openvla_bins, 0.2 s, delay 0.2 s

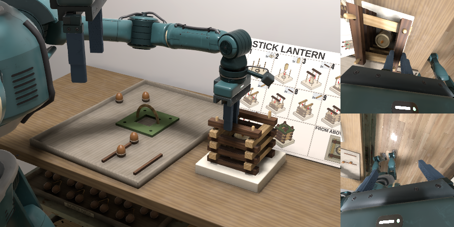R -120 -81 833, 1 90 44, -8 44 -89, 110. L 151 25 1419, 0 90 44, -53 37 -76, 19. Base. Camera 799, -1 -90 -44

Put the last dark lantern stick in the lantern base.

128 128 128 128 128 128 255 128 128 128 128 128 128 78 128 128 128
